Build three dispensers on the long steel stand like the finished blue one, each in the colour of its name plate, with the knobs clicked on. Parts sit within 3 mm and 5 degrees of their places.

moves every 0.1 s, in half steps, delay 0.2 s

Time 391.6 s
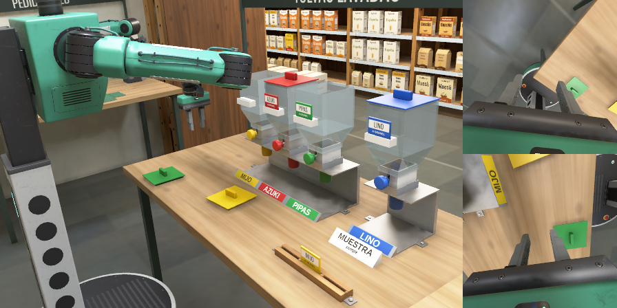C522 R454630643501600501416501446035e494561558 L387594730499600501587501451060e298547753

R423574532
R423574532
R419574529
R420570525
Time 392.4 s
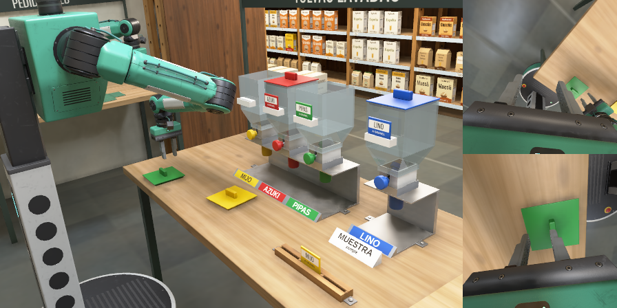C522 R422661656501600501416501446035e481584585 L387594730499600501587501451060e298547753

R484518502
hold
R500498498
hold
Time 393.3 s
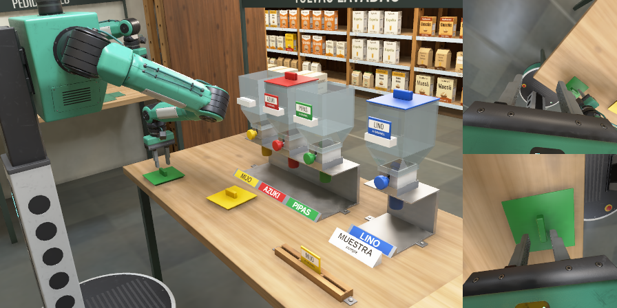C522 R416670658501600501416501446035e475592590 L387594730499600501587501451060e298547753

R499530496
R498520500
R500512498
hold
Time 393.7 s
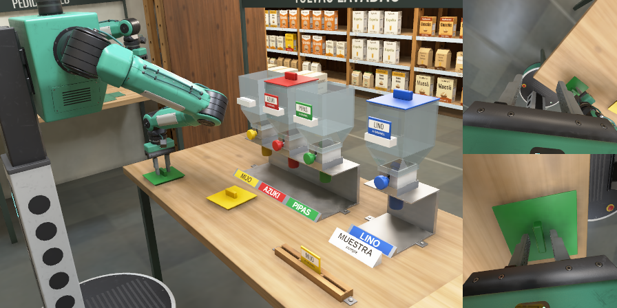C522 R415677657500600502415501447035e473595589 L387594730499600501587501451060e298547753

hold
hold
R498498498500500500465
hold
hold
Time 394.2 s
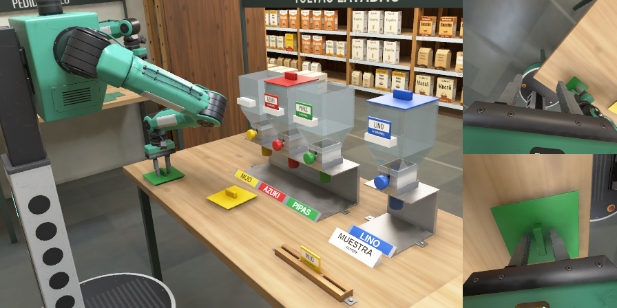C522 R415678657500600502415501447035e473595589 L387594730499600501587501451060e298547753

hold
hold
hold
R501484496
R503462492
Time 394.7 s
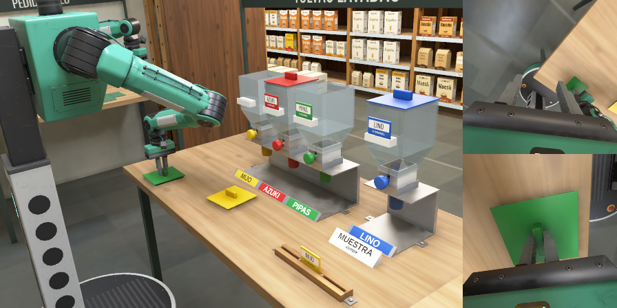C522 R415678657500600501415501447013e473595589 L387594730499600501587501451060e298547753

R508440485500510500500
R516424472500522500500
R523418461500532500500
R528420455500538500500
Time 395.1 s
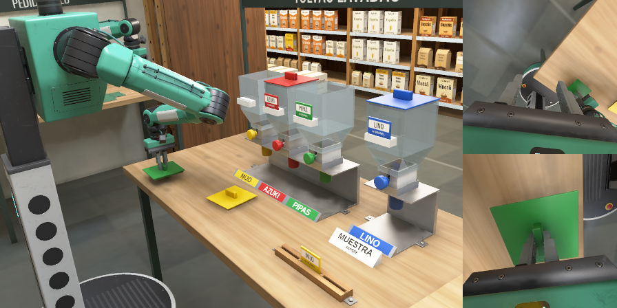C522 R416669655500600502413501451013e475593587 L387594730499600501587501451060e298547753

R530424454500538500500
R531426452500538500500e529470449
R533428450500540500500e527466449
R535428450500540500500
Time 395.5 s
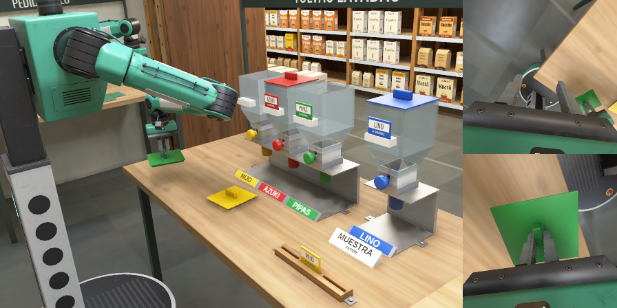C522 R422653647500600502403501475013e482588577 L387594730499600501587501451060e298547753

R535430448498540500500
R537432449498538500500
R539432451500538500500
R541432451500538500500
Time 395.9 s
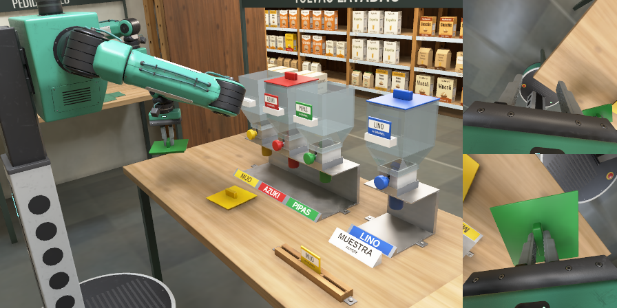C522 R430639636501600502400501504013e487581565 L387594730499600501587501451060e298547753

R541432449500540500500
R543434449500540500500
R545436450500538500500
R547436450500538500500
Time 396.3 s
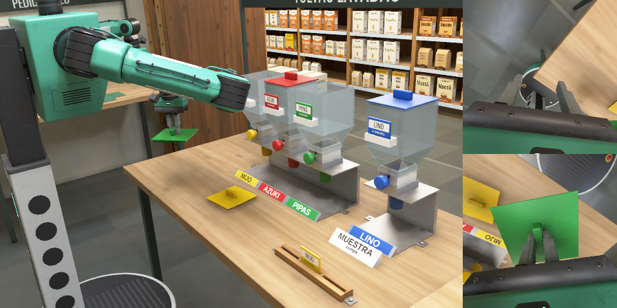C522 R438625627501600502405500532013e491574551 L387594730499600501587501451060e298547753

R549438450498538500500
R549438450498540500500e499452431
R551438452500540500500
R555440455500538500500
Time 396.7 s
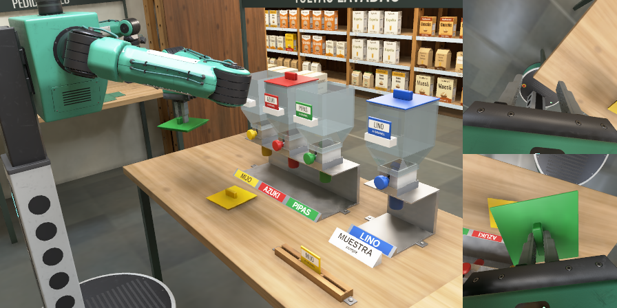C522 R449612617501600501418500557013e492566536 L387594730499600501587501451060e298547753

R559442455500538500500
R560444456500540500500
R562446458500540500500
R564448460500538500500
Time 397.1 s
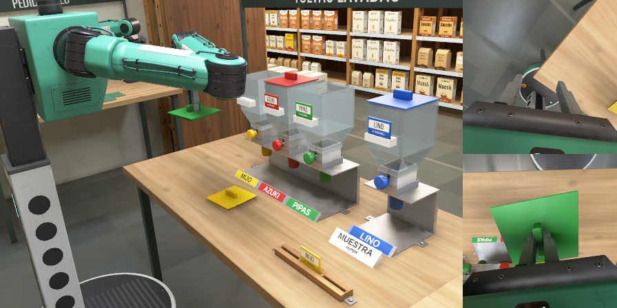C522 R460599608501600501437500578013e490557521 L387594730499600501587501451060e298547753

R566450460500538500500
R568452463500540500500
R571454465500540500500
R575456468500538500500
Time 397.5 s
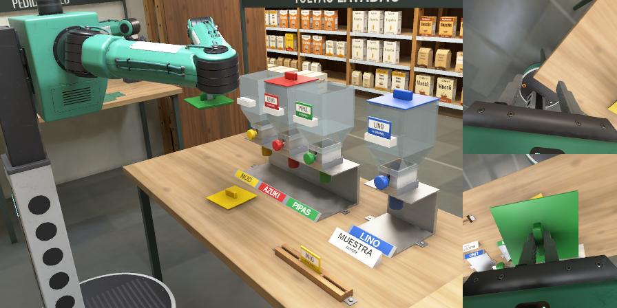C522 R474589600501600501461499592013e486551509 L387594730499600501587501451060e298547753

R575458468500538500500
R577460470500540498500
R578462472500540498500
R580466475500538500500e500484500
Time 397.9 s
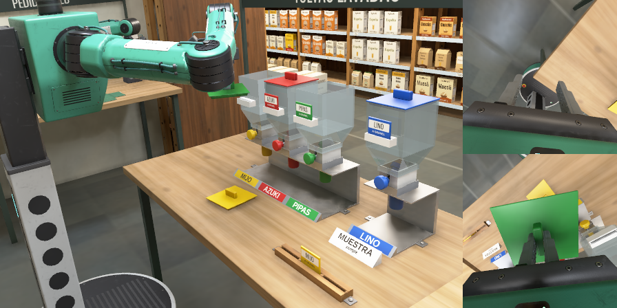C522 R490580593500600501489499599013e482547503 L387594730499600501587501451060e298547753

R582468477498538500500
R582470477500540500500
R584474479500540500500
R586476479500540498500
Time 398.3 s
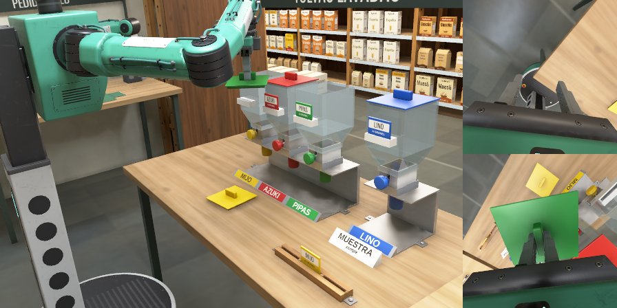C522 R507574588500600500517500599013e482544501 L387594730500600501587501451060e298546753

R585480483500538498500
R585482483500538500500
R587484486500540500500
R589486486500540498500
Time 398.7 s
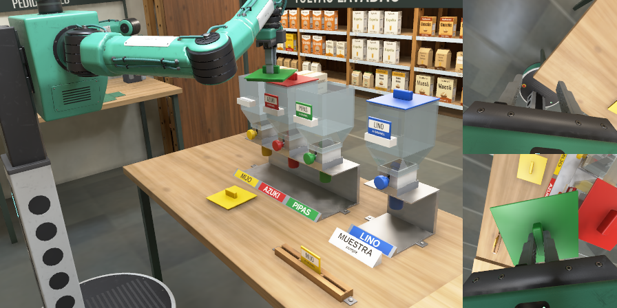C522 R525569584500600501544499590013e484543504 L387594730499600501587501451060e298546753

R588492488498538498500e521490541
R588498488498538498500e524488548
R586508491500538498500e524492550
R582520493500538498500
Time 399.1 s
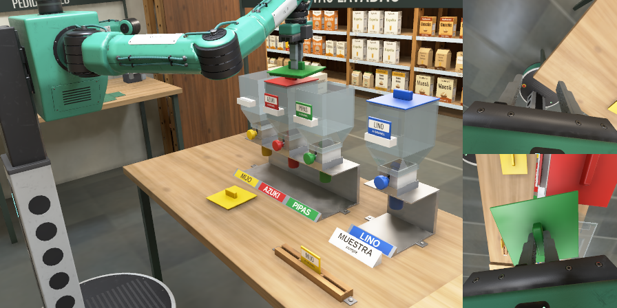C522 R544567581500600500568500574013e487542511 L387594730499600501587501451060e298547753

R565528495500532500500
R539532497500520500500
R516524500500508498500
R504512501
